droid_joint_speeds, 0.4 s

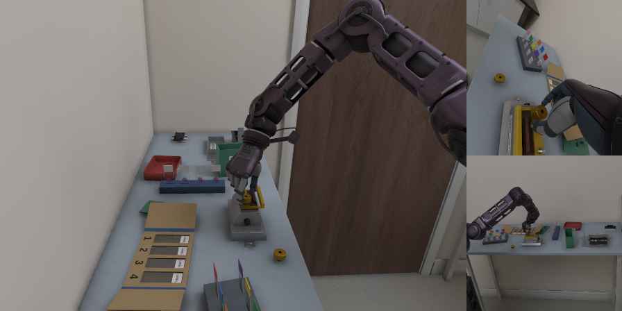R joints -32 131 -15 100 14 34 71, 427 -350 91, 0 0 -100, 59 80 0, 20, tips 14 17 104, 13 62 106, 5 36 55, -7 33 48, -18 33 44. Torso joints 636. Base. Camera 509 280 476, -7 -91 -41, -100 7 3

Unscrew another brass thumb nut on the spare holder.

[0.36, -0.20, 0.13, 0.87, 0.89, -2.20, 0.86, 0.75, 0.000, 0.000, 0.000, 0.000, -0.003, 0.000, 0.000, 0.000, 0.009, 0.000, 0.003, 0.009, 0.000, 0.001, 0.003, 0.000, 0.000, 0.000, 0.000]
